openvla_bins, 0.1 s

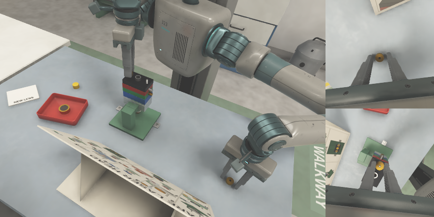R -110 -126 687, -9 68 73, 15 -72 68, 22. L 219 228 671, -9 67 73, -75 -53 40, 40. Camera 1495, 9 -68 -73

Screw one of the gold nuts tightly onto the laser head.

128 128 128 128 130 130 0 128 128 128 128 128 128 79
